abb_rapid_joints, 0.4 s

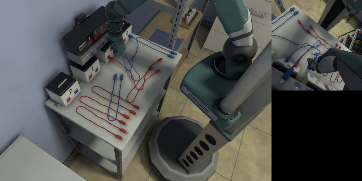R joints -37 32 102 43 -157, 498 296 172, 61 17 -77, -75 -18 -64, 0, tips 49 54 113, 21 44 120, 5 40 64. Torso joints 714. Base. Camera -109 656 841, 42 -38 -82, -61 -79 5
MoveAbsJ [-37.0,32.0,102.2,43.0,-157.1], vmax, fine, tool0;
g_MoveTo 0.0;
Set_thumb [49.1,53.6,112.6];
Set_index [20.6,43.8,120.4];
Set_middle [5.4,40.0,63.9];
Set_torso [714.1];
Set_base [0.0,0.0,0.0];

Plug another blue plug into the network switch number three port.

MoveAbsJ [-35.9,36.0,95.9,45.5,-159.1], vmax, fine, tool0;
Set_thumb [36.7,53.5,116.0];
Set_index [20.7,45.6,120.5];
Set_middle [5.4,40.3,64.4];
Set_base [0.1,0.0,0.0];
